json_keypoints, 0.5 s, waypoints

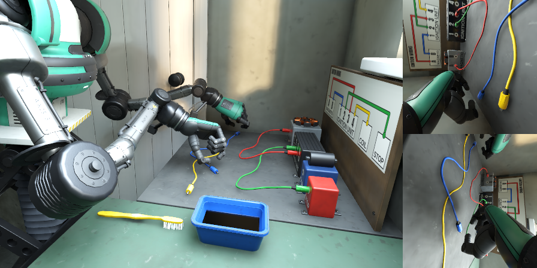R 436 -51 33, 39 -54 -75, 81 58 1, 14, tips 18 26 106, 18 68 108, 6 44 74, -10 40 66, -21 40 59. L 576 266 34, 46 48 -75, -73 68 -1, 14, tips 17 -26 107, 17 -67 108, 6 -43 74, -10 -40 66, -22 -39 60. Base. Camera 327 -691 329, 10 94 -32, 99 -10 1
{"right": {"points": [389.4, 13.5, 122.8, 422.2, -61.2, 33.2, 450.0, -41.4, 33.4], "thumb": [17.5, 26.4, 106.3], "index": [17.5, 67.5, 107.8], "middle": [6.3, 43.7, 74.5], "ring": [-10.2, 40.1, 66.3], "little": [-21.0, 39.5, 59.3]}, "left": {"points": [520.9, 208.3, 123.7, 563.4, 278.0, 34.1, 588.4, 254.7, 34.3], "thumb": [16.9, -26.3, 106.7], "index": [17.2, -67.4, 107.7], "middle": [6.1, -43.5, 74.0], "ring": [-10.2, -40.5, 66.1], "little": [-21.7, -39.3, 59.6]}, "base": [0.0, 0.0, 0.000]}

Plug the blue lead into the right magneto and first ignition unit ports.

{"right": {"points": [393.1, 19.1, 88.3, 422.8, -57.4, -0.9, 451.7, -38.5, -0.8], "index": [17.5, 67.4, 107.8], "middle": [6.3, 43.7, 74.6], "ring": [-10.4, 40.2, 65.6], "little": [-20.7, 39.5, 59.5]}, "left": {"points": [518.9, 209.2, 89.8, 561.8, 278.7, 0.2, 586.8, 255.0, 0.4], "thumb": [16.9, -26.4, 106.7], "index": [17.0, -67.1, 107.6], "middle": [6.6, -43.2, 74.7], "ring": [-10.2, -40.5, 66.2], "little": [-21.2, -38.7, 58.9]}, "base": [0.1, 0.0, 0.000]}
